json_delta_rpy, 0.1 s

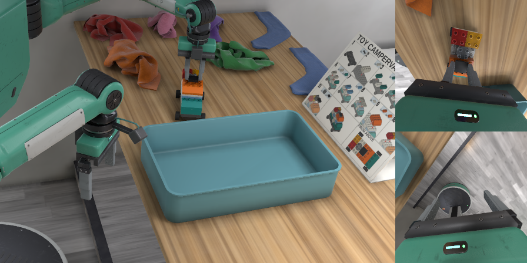R 505 -204 226, 0 0 -100, 0 -100 0, 110. L 528 467 125, 1 -2 -100, 95 30 0, 31. Base. Camera 891 -1080 1025, -17 80 -57, 96 27 10

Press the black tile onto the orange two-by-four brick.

{"left": {"position": {"x": -0.1, "y": -0.2, "z": -1.2}, "grip": 0.19}}
